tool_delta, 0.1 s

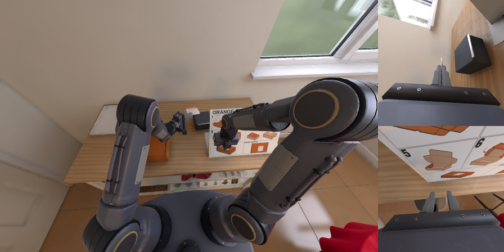R 175 605 333, 0 100 0, 100 0 4, 30. L 7 564 545, 65 13 75, 3 98 -20, 0. Base. Head -6 51. Camera 730, 0 78 63, 100 0 0

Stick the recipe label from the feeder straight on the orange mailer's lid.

R512459491 L488507448498503498500 B500500500
